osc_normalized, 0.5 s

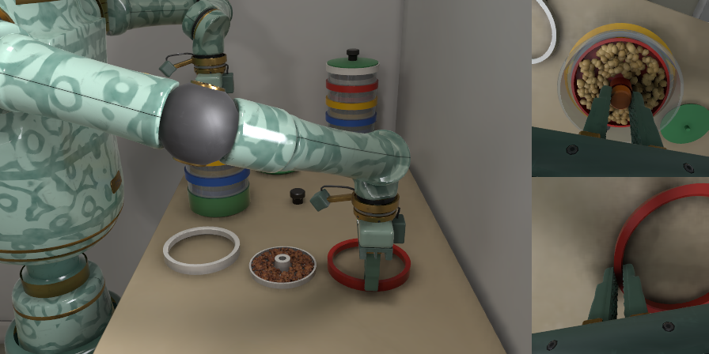R 589 -173 840, 0 0 -100, 13 99 0, 9. L 322 158 996, 0 0 -100, 0 100 0, 22. Base. Camera 432 -853 1324, -1 92 -40, 100 -1 -4

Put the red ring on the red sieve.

[0.004, 0.000, -0.002, -0.002, -0.014, 0.001, 0.90, 0.001, -0.002, 0.056, 0.000, 0.000, 0.000, 0.99, 0.000, 0.000, 0.000]
